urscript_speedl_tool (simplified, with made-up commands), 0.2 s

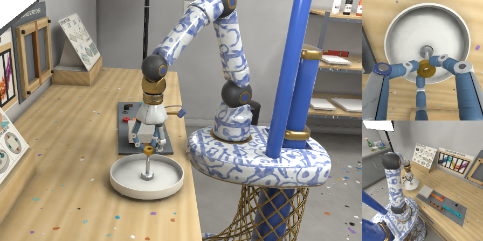R -57 499 987, 0 100 0, -36 0 -93, 27, tips 0 -16 142, 22 8 145, -23 8 144. Base. Camera 1475, 3 38 93, 100 -8 0

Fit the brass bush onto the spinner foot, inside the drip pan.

speedl(in_tool([-0.001, 0.012, 0.008, -0.07, -0.03, 0.00]), a=5)
rq_move(234)
set_thumb([0.000, 0.000, 0.000])
set_index([0.000, 0.000, 0.000])
set_middle([0.000, 0.000, 0.000])
set_base([0.000, 0.000, 0.00])
